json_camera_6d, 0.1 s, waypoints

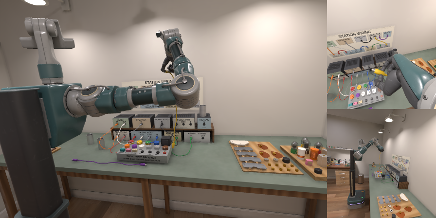R 10 -205 894, -45 74 50, 68 -9 73, 2, tips 18 34 105, 18 58 108, 7 45 62, -11 44 56, -22 42 51. Base. Camera 529, -6 -98 -21
{"arm": {"position": [0.010, -0.205, 0.894], "rotation": [-0.586, -0.666, 0.462, 0.676, -0.087, 0.731], "gripper": 0.002, "thumb": [0.018, 0.034, 0.105], "index": [0.018, 0.058, 0.108], "middle": [0.007, 0.045, 0.062], "ring": [-0.011, 0.044, 0.056], "little": [-0.022, 0.042, 0.051]}, "base": [0.000, 0.000, 0.000]}

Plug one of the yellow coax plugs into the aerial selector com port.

{"arm": {"position": [-0.003, -0.267, 0.920], "rotation": [-0.533, -0.686, 0.494, 0.723, -0.067, 0.687], "gripper": 0.000, "thumb": [0.021, 0.058, 0.090], "index": [0.023, 0.035, 0.090], "middle": [0.007, 0.045, 0.062], "ring": [-0.010, 0.044, 0.055], "little": [-0.021, 0.042, 0.050]}, "base": [0.000, 0.000, 0.000]}
